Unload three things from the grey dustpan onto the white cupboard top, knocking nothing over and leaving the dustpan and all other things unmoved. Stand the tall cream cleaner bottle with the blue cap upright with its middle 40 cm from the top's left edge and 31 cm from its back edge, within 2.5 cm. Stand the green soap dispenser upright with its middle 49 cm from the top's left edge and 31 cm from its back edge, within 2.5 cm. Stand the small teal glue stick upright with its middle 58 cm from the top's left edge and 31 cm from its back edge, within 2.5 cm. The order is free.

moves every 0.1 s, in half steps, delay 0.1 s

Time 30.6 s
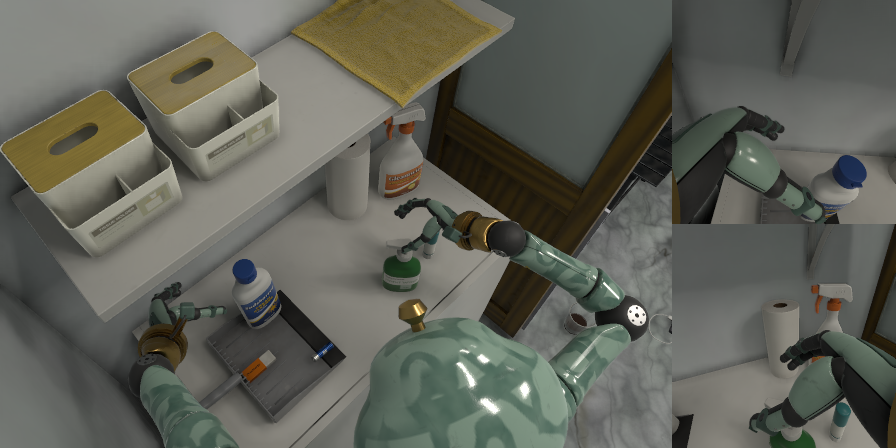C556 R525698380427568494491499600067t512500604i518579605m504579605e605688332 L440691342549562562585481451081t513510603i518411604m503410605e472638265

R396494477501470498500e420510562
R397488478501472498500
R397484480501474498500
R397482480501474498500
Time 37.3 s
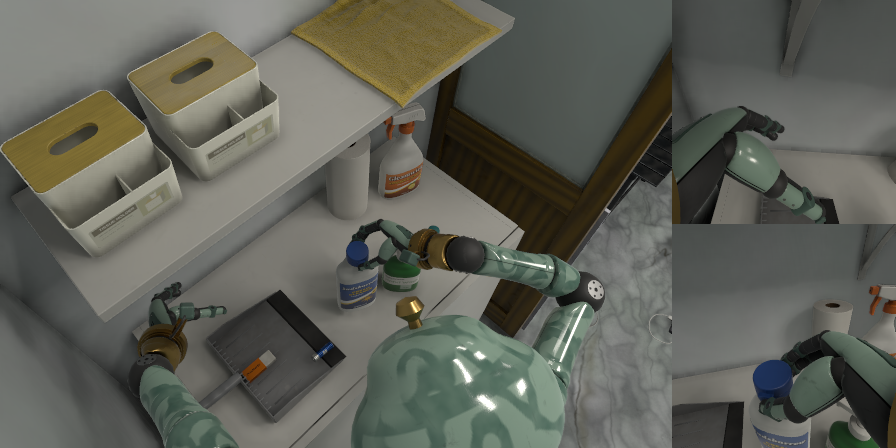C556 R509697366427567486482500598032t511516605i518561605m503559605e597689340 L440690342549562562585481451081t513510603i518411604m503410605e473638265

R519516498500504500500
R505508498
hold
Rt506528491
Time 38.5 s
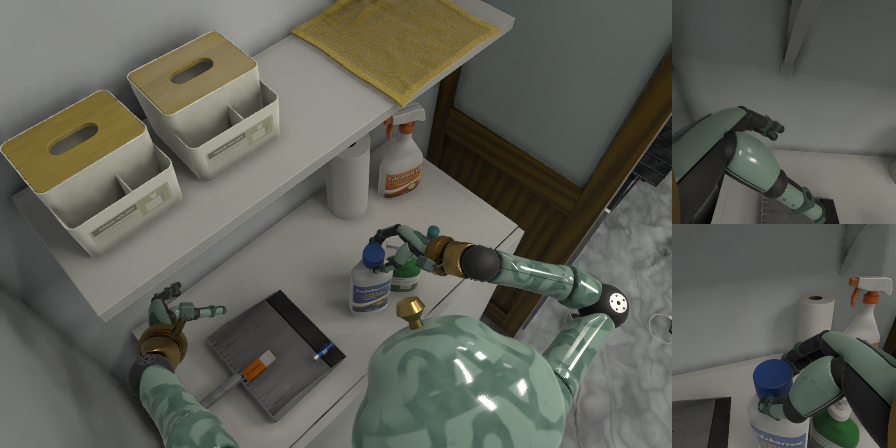C556 R514701367426567489486500599032t513516604i518562606m503559605e602689335 L440691342549562562585481451081t513510603i518411604m503410605e472638265

R498510495
R498510495499500497500
R500508496
R499508497t503521495i499485497m500493498
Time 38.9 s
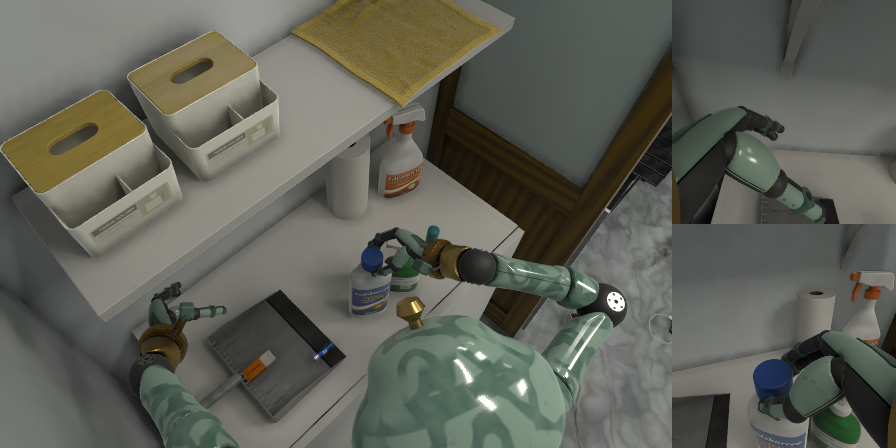C556 R514703367428568489486501599032t513516604i518562606m503559605e602689336 L440691342549562562585481451081t513510603i518411604m503410605e472638265

R500506496t501507499i500495499m500497499
Rt500499500i500501500m500501500
Rt500498500i500502500m500502500
R498502499t500497500i500503500m500504500
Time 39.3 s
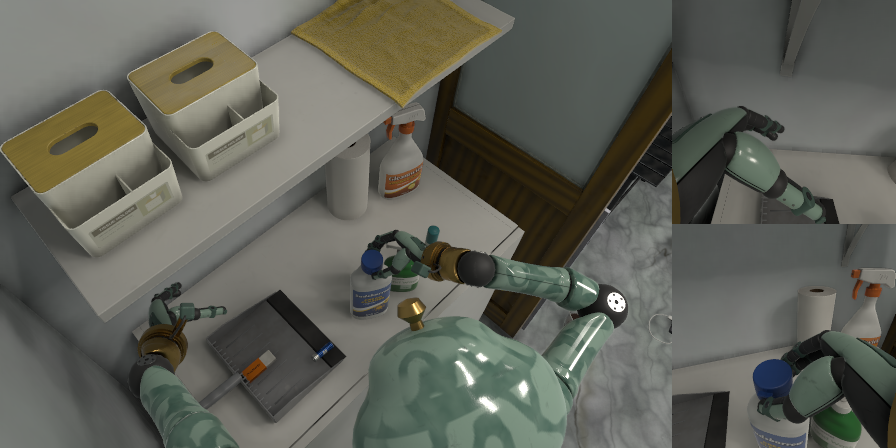C556 R514705366428568489486501599034t513514605i518563606m503560605e602689336 L440690342549562562585481451081t513510603i518411604m503410605e472638265

Rt500496500i500504500m500504500
Rt500490500i500511500m500513500
Rt500487500i500515500m500517500
Ri500511500m500514500
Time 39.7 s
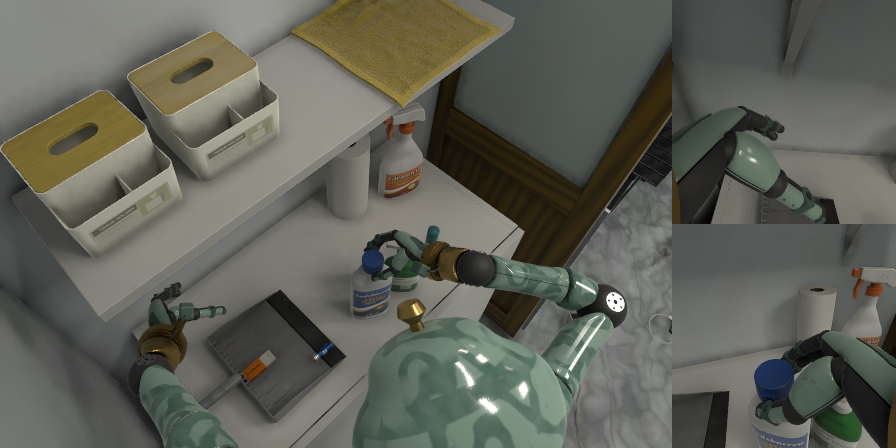C556 R514705367428568489486501599045t513510605i518568606m503566606e602689336 L440691342549562562585481451081t513510603i518411604m503410605e472638265

Ri500505499
R502498496
R508492497m501500500
R514486498
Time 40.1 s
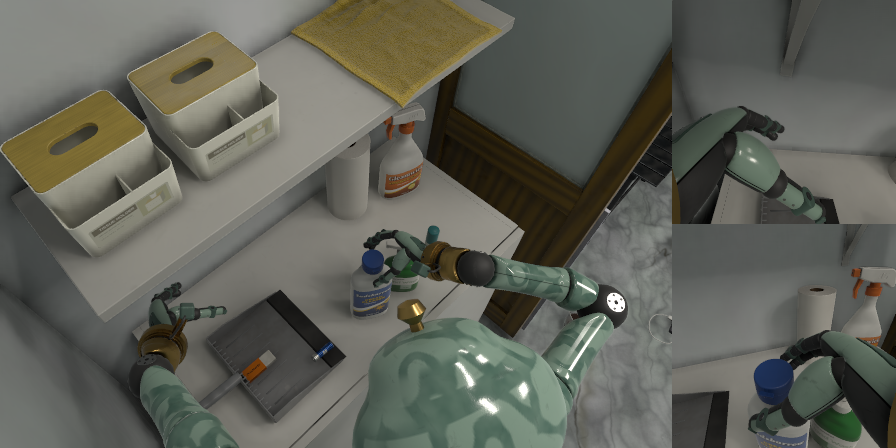C556 R514705367428568489486502599067t513499605i518579605m503579606e602689336 L440691342549562562585481451081t513510603i518411604m503410605e472638265

R524476500
R534466503t500496500i500505501m500505500
R545456503t500492499i500509500m500509500
R549452503t500496500i500504500m500504500
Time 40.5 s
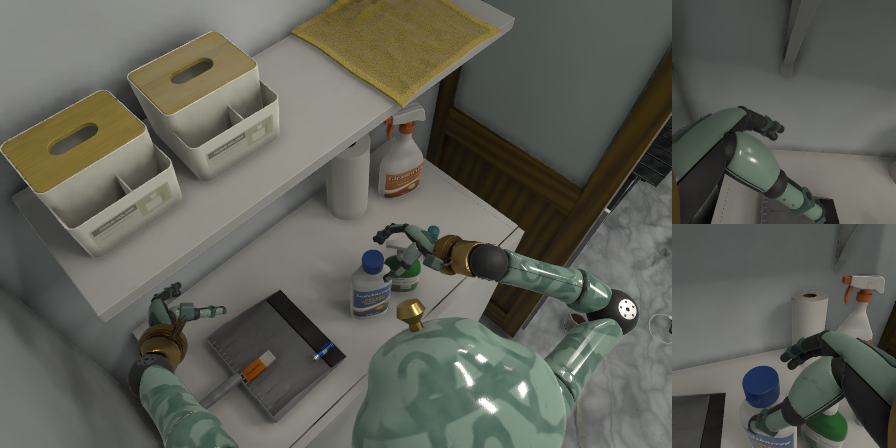C556 R519700367428568489486501599070t513498605i518580606m504580606e605688332 L440691342549562562585481451081t513510603i518411604m503410605e472638265

R547454504t500494499i500505499m500506500
R539462503m500504499
R528472502
R518482500
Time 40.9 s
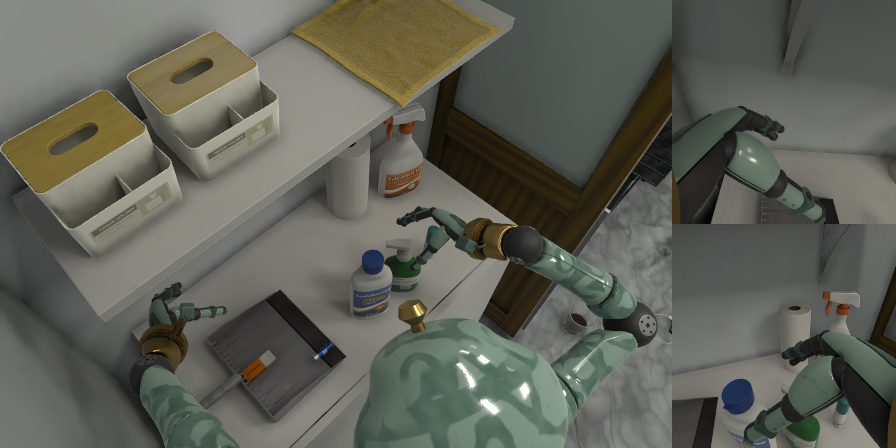C556 R529690369428568489486501599081t512491604i518586605m504588606e609686327 L440690342549562562585481451081t513510603i518411604m503410605e472638265

R508490497
hold
hold
hold
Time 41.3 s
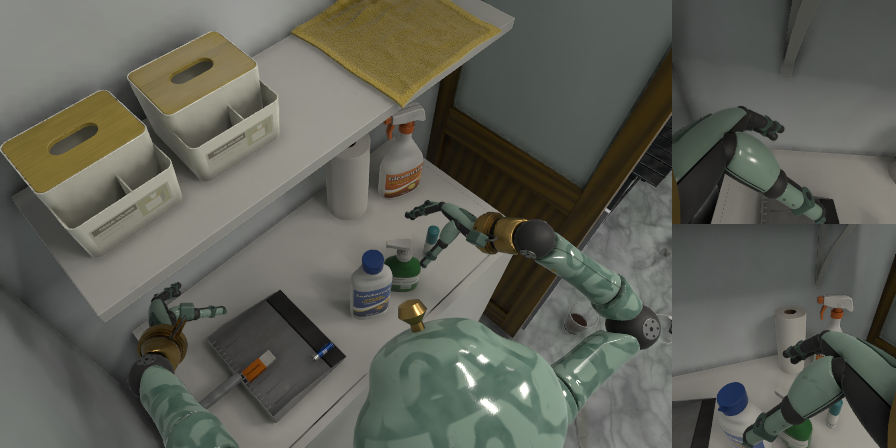C556 R532688369428568489486502599081t512489603i518587605m504590605e609686327 L440691342549562562585481451081t513510603i518411604m503410605e472638265

hold
R499500497
hold
R499500497
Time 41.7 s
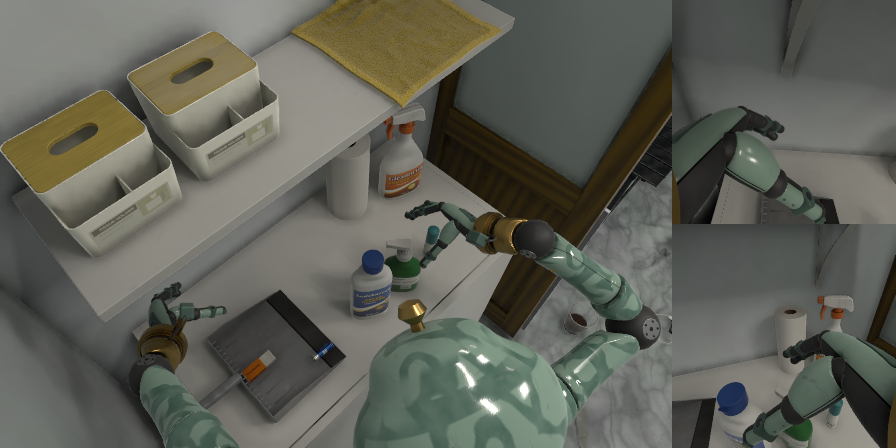C556 R532688369428568489486501599081t512489603i518587605m504590605e609686327 L440691342549562562585481451081t513510603i518411604m503410605e472638265

R499500497
hold
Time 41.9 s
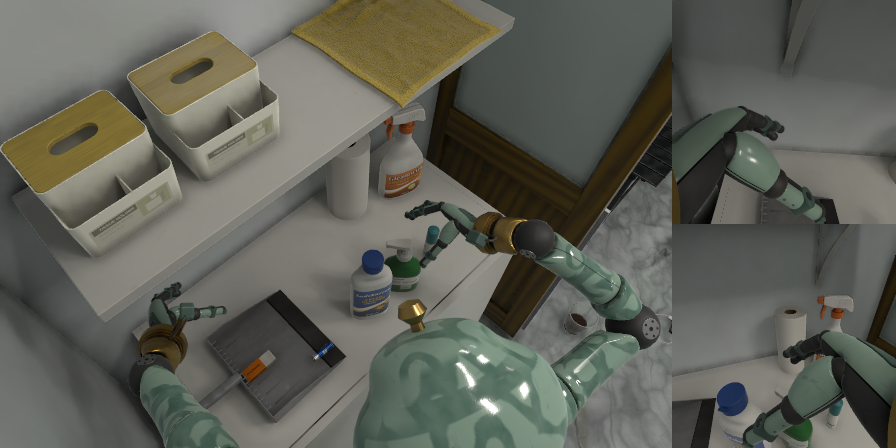C556 R532688369428568489486502599081t512489603i518587605m504590605e609686327 L440691342549562562585481451081t513510603i518411604m503410605e472638265

R499500497
hold
hold
hold
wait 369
done
